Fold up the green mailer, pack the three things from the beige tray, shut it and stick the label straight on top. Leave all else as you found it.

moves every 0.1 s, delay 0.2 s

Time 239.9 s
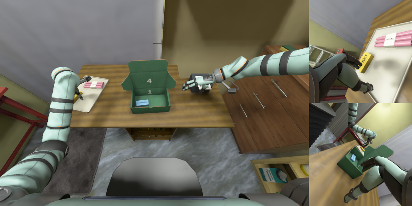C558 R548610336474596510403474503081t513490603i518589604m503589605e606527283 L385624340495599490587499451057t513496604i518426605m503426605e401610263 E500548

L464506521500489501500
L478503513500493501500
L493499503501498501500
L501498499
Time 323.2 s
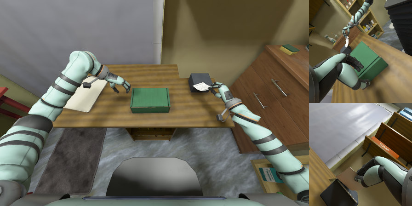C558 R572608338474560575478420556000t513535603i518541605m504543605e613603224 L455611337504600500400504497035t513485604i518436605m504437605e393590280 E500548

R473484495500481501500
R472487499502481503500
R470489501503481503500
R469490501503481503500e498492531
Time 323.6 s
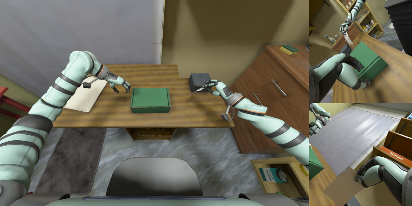C558 R559601335454562564463422550000t513535603i517542605m501542604e624586232 L455611337504600500400504497035t513485604i518436605m504437605e394590280 E500548

R468491502502482503500
R467493502502482502500
R467495502503481502500
R468497501503481503500
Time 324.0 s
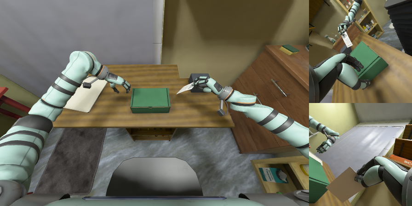C558 R545598336435557551455418535000t513535603i517542605m501542604e624582244 L455611337504600500400504497035t513485604i518436605m504437605e393590280 E500548

R468498501502482503500
R468498501502482502500t502520491
R468498501503482502500
R468499501503482502500
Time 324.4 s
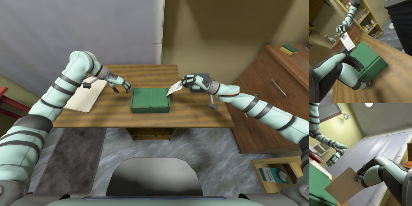C558 R530597336421552532451415518000t512535603i517542605m501542604e618582259 L455611337504600500400504497035t513485604i518436605m504437605e393590280 E500548

R467499501502482502500
R467499501502483502500
R467499500502486502500
R467500499502490501500
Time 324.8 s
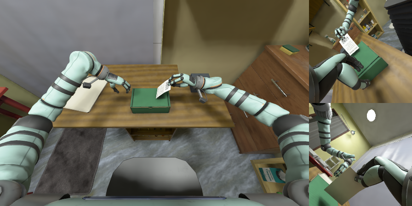C558 R515597337413549511451413501000t512535603i517542605m501542604e608584274 L455611337504600500400504497035t513485604i518436605m504437605e394590280 E500548

R467501499501494501500
R470502499
R482501499
hold
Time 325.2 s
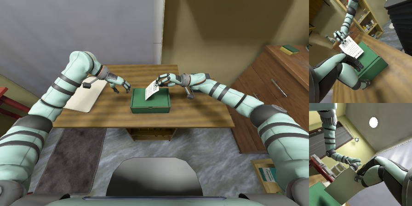C558 R500598337411546499454412493000t512535603i517542605m501542604e595586285 L455611337504600500400504497035t513485604i518436605m504437605e394590280 E500548

hold
hold
hold
hold
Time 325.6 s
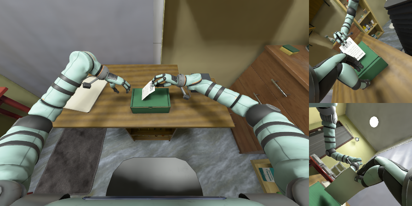C558 R497599337411547500454412493000t512535603i517542605m501542604e592587286 L455611337504600500400504497035t513485604i518436605m504437605e394590280 E500548

R500499498
R501499498i498482490m503491494
hold
hold
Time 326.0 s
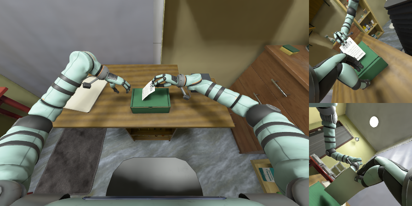C558 R497599336412547500454412493000t512535603i517542605m501542604e592587286 L455611337504600500400504497035t513485604i518436605m504437605e394590280 E500548

hold
R495502498497501500500 L509498498
R490507498494502500500 L517499497
R493508498496501500500 L520499497
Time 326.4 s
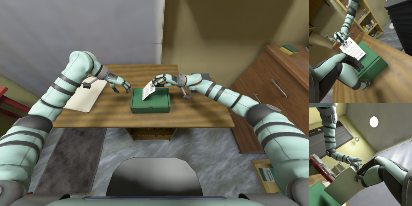C558 R497599337412547500454412493000t512535603i518541605m501542604e592587286 L456611337504600500400504497035t513485604i518436605m504437605e394590280 E500548

R500507498 L520499498e514505507
R510511499 L521500498e515506507
R517516499t501520490i498482490 L520500497e513504507
R516516499 L520501498e513504507
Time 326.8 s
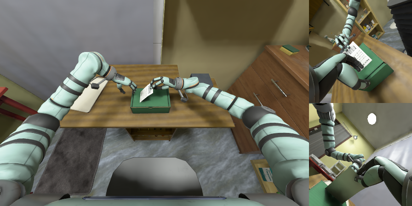C558 R496603336411546498454411498000t512535603i518541605m502542604e591589286 L465611336504600500400504497035t513485604i518436605m504437605e398591282 E500548

R511514499 L520501499500500500500
R508514499 L519502499
R506514499 L519503499
R505514499 L519503500
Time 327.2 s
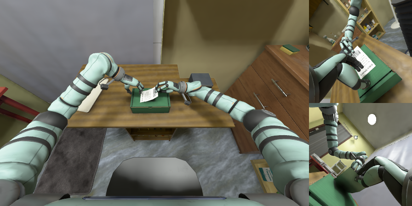C558 R502611336411546498454411498000t512535603i517541605m502542604e592591283 L473612336504600500400504497035t513485604i518436605m504437605e403593285 E500548

R503513499 L520503500
R501508499 L519508499
Rt501515494i499486493m503492495 L517512499
R502499499t500505498i500495498m501497499 L511513499
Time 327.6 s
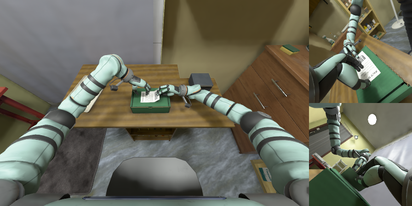C558 R503617336411546498454411498000t512535603i517541605m502542604e590594282 L482615336504600500400503497035t513485604i518436605m504437605e409594287 E500548

R503500499t500499500i500501500m499500500 L505513499
R502499498t500499500i500501500m497501500 L501512499
R500496499t500498500i500502500m499502500 L500510498
R500495500i500503500m499503500 L500508498t500500501
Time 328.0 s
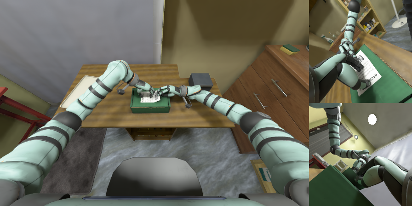C558 R504618336411546498454411498000t512533603i517543605m502543605e590594282 L486621336504600500400504497036t513485604i518436605m504437605e413597287 E500548

R502495500t500497499i500508500m499508500 L500507499
R509496500t501494500i500509500m500509500 Lt501501501
R515497501t501494499 Lt501501501
R519496501t502498499i500504500m502504500
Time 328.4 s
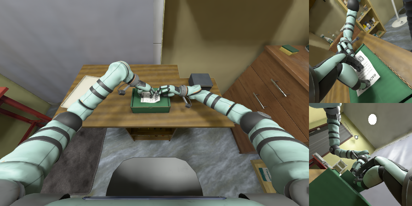C558 R505617337412547498453412498010t511525604i517548605m501548604e590594283 L487622336503600500400503497035t512485604i518436605m504437605e414598287 E500548

R524495501t502501499m502502501 L500507499
R525495501 Lt500507502
R523496500500500499500t501503499 Lt500511502
R510498500t500504500 Lt500511502
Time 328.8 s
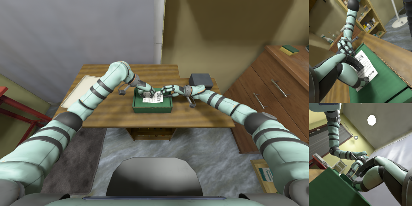C558 R512617337411546498454411498021t513520604i517553605m503554605e593593282 L487622336503600500400503497029t513477603i518436605m504436605e415598287 E500548

Lt501511502
Rt499503501 Lt501512502
Lt501513502
Lt500515501
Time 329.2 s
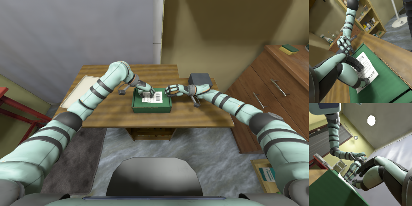C558 R515617337412547498453412498017t513524604i517553605m503554605e596591281 L487622336503600500400503497030t513479604i518436605m504437605e414598287 E500548

Lt500516501
Lt500517501
R497498501 Lt500517501
Lt501518501
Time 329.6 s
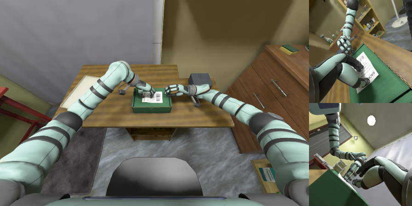C558 R515617337412547498453412498016t513525605i517553605m503554605e595591281 L487622336503600500400503497031t513480604i518436605m504437605e414598288 E500548

R498499500 Lt501519500
Lt501520500
Lt500521500
R506494500499503497500t500495500i500506501m500505500 L496503499t500519500e502505496
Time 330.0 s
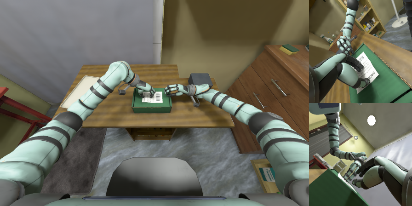C558 R515617337412547498453412498016t513525605i517553605m503554605e595591281 L487622336503600500400503497033t513482604i518436605m504437605e414598287 E500548

R520487500499507493500t500489500i500511501m500511500 L496495499
R530482499499510490500t500484500i500516500m500515500 L499490494
R533480496498511489500 L505490485t500495500
R533481493498510489500 L506499484t500487500
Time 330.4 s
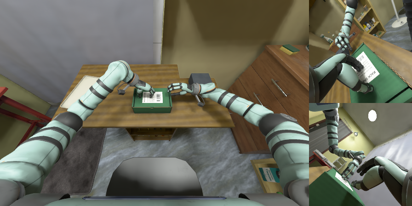C558 R522614337415553504447415503031t513518605i517561606m503562606e601588277 L487621335503600500400503497050t513499604i518436605m504437605e414598286 E500548

R533483492499510489500 L504510490t500486500
R533486493499510489500m500501500 L501512496
R534488492498510489500
R526492494499508492500 L499501500t500495500
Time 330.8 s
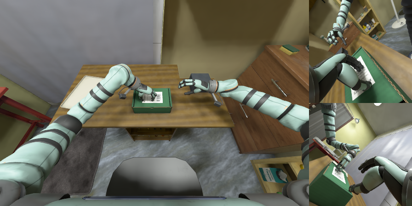C558 R537607335428567516434426515049t512508605i517570605m503570606e617575268 L489622331504600500400504497041t513490604i518436605m504437605e413600285 E500548

R511496498 L500494500t500494500
L508489504
R499498499500500500500 L521490511t500498500
L525494512t500501500
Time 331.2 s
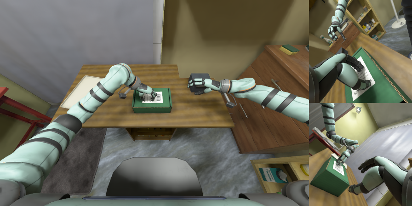C558 R546604333436574521430433523050t512508605i517570605m503570606e624565260 L489621331503600500400503497036t512485604i518436605m504437605e413599285 E500548

L519497508
R499499499 L511503504
L504510502e510507498
L501510501
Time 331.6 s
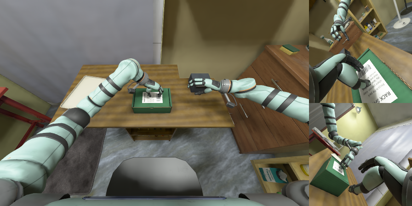C558 R546604333436574521430433523050t512508605i517570605m503570606e623565260 L498619336503600500400503497036t512485604i518436605m504437605e421596290 E500548

L500504500
hold
hold
Lt500499500
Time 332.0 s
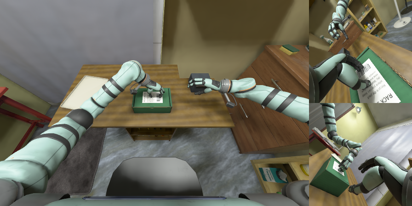C558 R546604333436574521430433523050t512508605i517570605m503570606e624565260 L500622336503600500400503497037t513486604i518436605m504437605e424598290 E500548

hold
L498498499
L498490499t500498501
L490480499t500505501i500494500m500494500
L474473497t500507500i500493500m500493500
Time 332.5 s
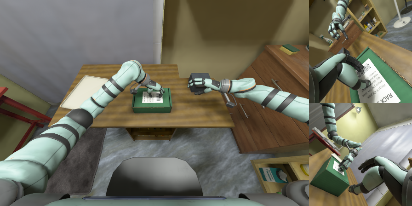C558 R546604333436574521430433523050t512508605i517570605m503570606e624565260 L499621336503600500400503497036t513485604i518436605m504437605e424597290 E500548

L462473495
L458477495
L457482496e471492492
L456487496e472494489
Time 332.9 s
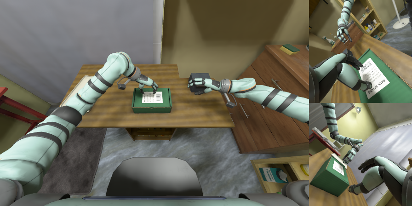C558 R546604333436574521430433523050t512508605i517570605m503570606e623565260 L490612335504600500400504497048t513491605i518430605m504430605e414593290 E500548

L456490495
L455492495
L452494495
L451495495
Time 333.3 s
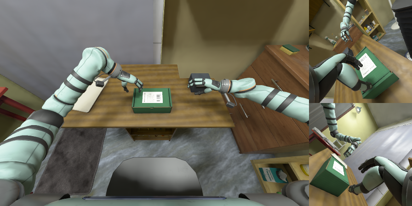C558 R546604333436574521430433523050t512508605i517570605m503570606e624565260 L468605334504600500400504497049t513492604i518430605m504430605e401590286 E500548

L463496495e482496486
L483498497
hold
hold
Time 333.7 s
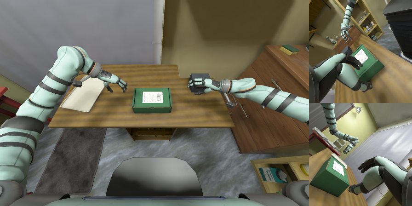C558 R546604333436574521430433523050t512508605i517570605m503570606e624565260 L451604333504600500400504497049t513492604i518430605m504430605e389587278 E500548

hold
hold
hold
hold
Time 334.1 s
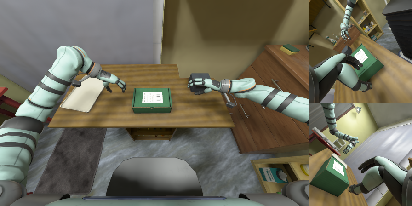C558 R546604333436574521430433523050t512508605i517570605m503570606e624565260 L451604333504600500400504497049t513492604i518430605m504430605e389587278 E500548

hold
hold
hold
hold
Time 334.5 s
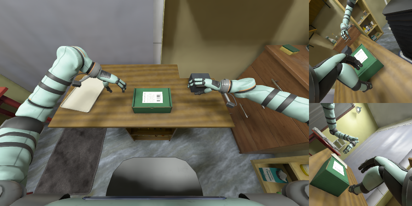C558 R546604333436574521430433523050t512508605i517570605m503570606e624565260 L451604333504600500400504497049t513492604i518430605m504430605e389587278 E500548

hold
hold
hold
hold
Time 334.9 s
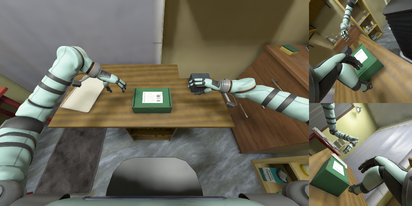C558 R546604333436574521430433523050t512508605i517570605m503570606e624565260 L451604333504600500400504497049t513492604i518430605m504430605e389587278 E500548

done
